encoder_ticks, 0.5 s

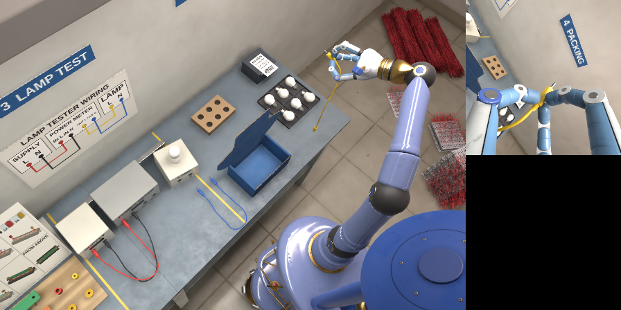R joints 20 1 -28 72 63 79 -6, 505 -160 589, 85 36 -38, 51 -72 47, 10, tips 0 -14 132, 9 6 131, -11 8 132. Torso joints 457. Base. Camera 68 539 1437, 33 -29 -90, -54 -84 7
2272,2059,1727,2864,2764,2951,1977,10,0,-14,132,9,6,131,-11,8,132,457,0,0,2048

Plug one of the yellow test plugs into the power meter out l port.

2202,1876,1874,3021,2585,2817,2108,0,0,-8,127,7,5,130,-5,1,126,457,0,0,2048
